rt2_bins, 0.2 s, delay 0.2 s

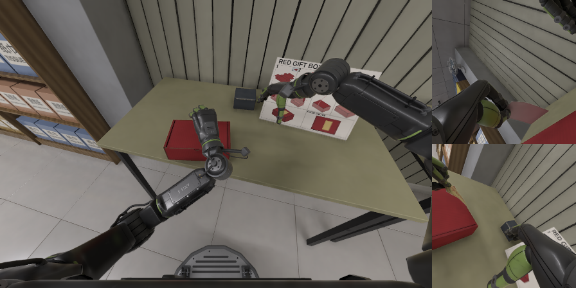R 577 -198 979, 13 7 -99, 89 43 14, 96, tips 15 -12 123, 21 106 124, 4 106 125, -13 107 122, -28 105 102. L 550 50 974, 82 39 -41, -46 2 -89, 0, tips 16 -39 123, 21 -49 125, 4 -51 123, -13 -47 121, -27 -50 110. Base. Head 0 49. Camera 101 -2 1333, 66 0 -75, 0 -100 0

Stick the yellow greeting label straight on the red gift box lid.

0 126 143 123 122 137 152 65 128 131 129 128 126 129 128 125 128 128 126 128 128 127 129 126 129 119 128 128 128 254 128 128 128 128 128 128 128 128 128 128 128 128 128 128 128 128 128 128 128 128
